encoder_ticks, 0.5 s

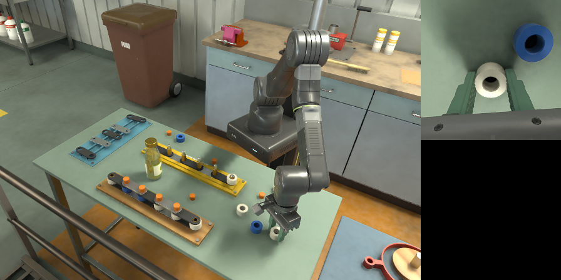R joints -53 53 75 0 53 65, 451 414 876, 0 -1 -100, -21 -98 1, 34. Torso joints 478. Base. Camera 1015 736 1689, -52 -60 -61, -77 64 3
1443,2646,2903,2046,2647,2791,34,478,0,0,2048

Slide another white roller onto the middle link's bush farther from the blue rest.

1454,2576,2909,2046,2710,2797,0,478,0,0,2048
